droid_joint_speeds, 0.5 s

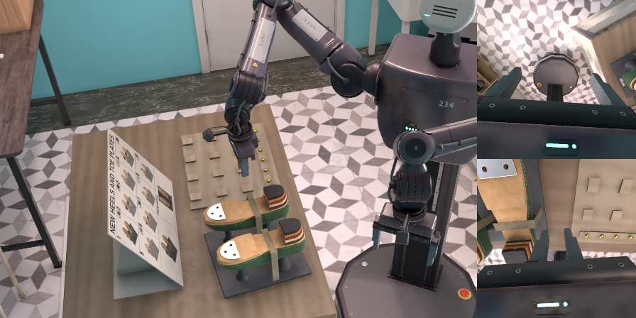R joints 23 127 -34 125 -64 23 -19, 300 -465 1011, 1 0 -100, -75 -66 -1, 24. L joints 130 9 -118 83 -75 42 160, 510 35 1109, 0 0 -100, 0 -100 0, 110. Torso joints 730. Base. Camera 1447 171 2241, -64 -36 -67, -43 90 -8

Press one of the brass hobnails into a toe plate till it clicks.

[0.27, 0.18, -0.96, 0.33, 0.50, -0.45, -0.22, 0.78, 0.00, 0.00, 0.00, -0.01, 0.00, 0.00, 0.00, 0.00, 0.001, 0.000, 0.000, 0.000]
